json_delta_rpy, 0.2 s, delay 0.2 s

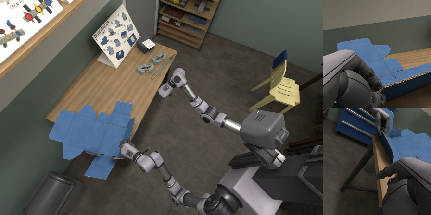R 657 -65 915, 0 2 -100, 3 100 2, 72, tips 15 -12 123, 26 105 125, 5 44 74, -11 40 66, -27 38 60. L 601 312 877, 61 -25 -75, -75 -50 -44, 0, tips 15 -39 124, 21 -52 125, 5 -53 124, -11 -54 121, -29 -52 109. Base. Camera 343 392 1940, 25 -35 -90, -67 -73 10

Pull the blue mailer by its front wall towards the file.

{}
